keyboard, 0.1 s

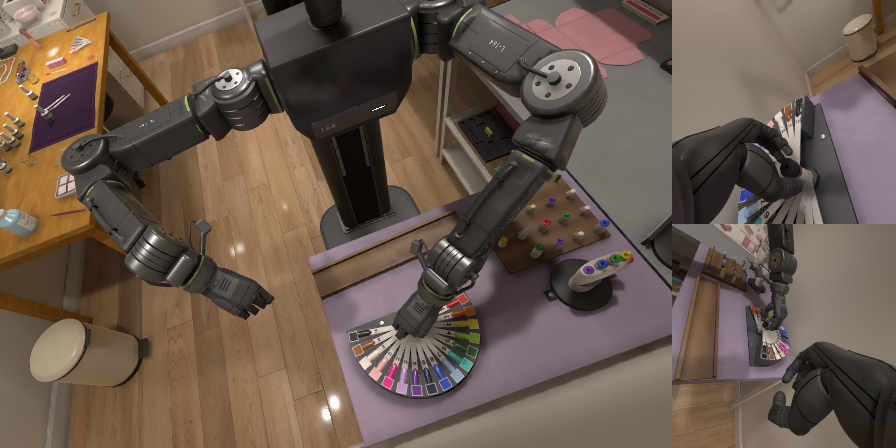R -276 598 190, 0 100 0, 92 0 -39, 6, tips 15 26 91, 15 53 92, 5 37 62, -8 34 56, -18 33 50. L 6 739 166, 1 100 -1, 74 0 67, 28, tips 12 -19 105, 20 -59 105, 5 -59 105, -9 -34 52, -18 -33 46. Base. Camera 809, -18 86 48, 98 20 0

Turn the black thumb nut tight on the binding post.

L> a1 f1 q7
